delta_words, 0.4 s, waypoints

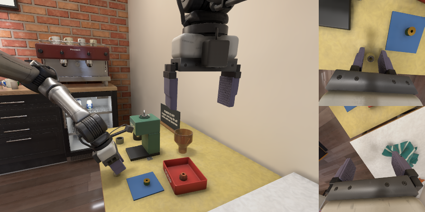R 72 51 272, 0 100 3, 98 -1 20, 94. L -145 338 498, 41 90 16, 37 0 -93, 37. Camera 375, 0 23 97, 100 -1 0

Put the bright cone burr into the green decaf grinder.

R right 0 L left 1 down 16
